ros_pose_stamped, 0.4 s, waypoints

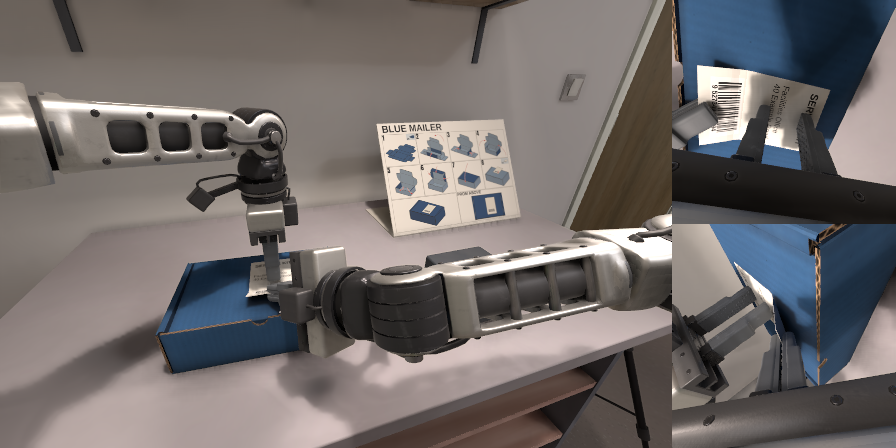R 440 27 93, 69 59 -42, -50 -4 -87, 0. L 514 38 87, 0 0 -100, 100 9 0, 29. Base. Camera 130 -12 348, 89 -12 -44, -14 -99 0
right_pose: {position: {x: 0.4404, y: 0.0269, z: 0.0932}, orientation: {x: -0.706, y: 0.462, z: -0.150, w: 0.515}}
right_gripper: {position: 0.0002}
left_pose: {position: {x: 0.5141, y: 0.0385, z: 0.0872}, orientation: {x: 0.675, y: 0.738, z: 0.001, w: 0.002}}
left_gripper: {position: 0.0292}
base: {forward: 0.0000, left: 0.0000, turn_left: 0.000}

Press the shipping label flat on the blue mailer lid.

right_pose: {position: {x: 0.4399, y: 0.0264, z: 0.0937}, orientation: {x: -0.706, y: 0.462, z: -0.150, w: 0.515}}
right_gripper: {position: 0.0092}
left_pose: {position: {x: 0.5140, y: 0.0387, z: 0.0832}, orientation: {x: 0.676, y: 0.737, z: -0.002, w: -0.001}}
left_gripper: {position: 0.0294}
